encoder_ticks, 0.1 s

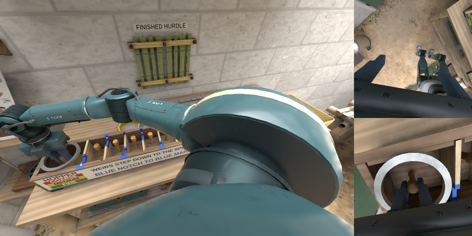R joints 78 8 -82 49 -102 89 83, 586 -72 94, -3 -1 -100, -68 -74 3, 20. L joints 154 58 -115 100 -53 114 -138, 346 316 467, 1 0 -100, 0 -100 0, 110. Torso joints 448. Base. Head -59 42. Camera 71 -72 543, 38 -64 -67, -86 -51 0
2939,2134,1110,2602,889,3056,2994,20,3797,2711,736,3182,1442,3349,479,110,448,0,0,2048,1376,2526

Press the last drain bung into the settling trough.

2920,2123,1103,2575,883,3033,2980,0,3792,2707,735,3176,1440,3347,476,110,448,0,0,2048,1376,2526
